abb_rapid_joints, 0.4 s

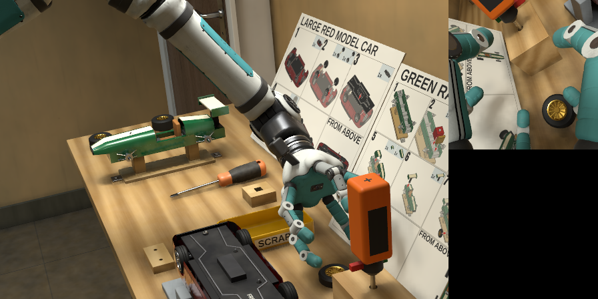R joints 14 55 88 -84 62 -42, 633 -366 92, 0 -91 -42, 0 42 -91, 105, tips 0 -61 146, 58 -19 146, 35 49 147, -36 49 146, -58 -19 147. Torso joints 679. Base. Camera 218 -1226 628, 26 89 -38, 94 -32 -11
MoveAbsJ [13.6,54.9,87.7,-84.5,62.2,-41.8], vmax, fine, tool0;
g_MoveTo 105.4;
Set_thumb [0.0,-60.8,146.4];
Set_index [57.7,-18.8,146.4];
Set_middle [35.5,49.1,146.5];
Set_ring [-35.6,49.2,146.5];
Set_little [-57.5,-18.6,146.6];
Set_torso [678.5];
Set_base [0.0,0.0,0.0];

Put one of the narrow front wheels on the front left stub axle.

MoveAbsJ [13.3,56.6,84.8,-81.0,64.7,-42.8], vmax, fine, tool0;
g_MoveTo 105.6;
Set_thumb [0.0,-60.5,146.6];
Set_index [57.6,-19.1,146.4];
Set_middle [35.7,49.3,146.5];
Set_ring [-36.3,49.7,146.4];
Set_little [-58.3,-18.3,146.6];
Set_base [0.0,-0.1,0.0];
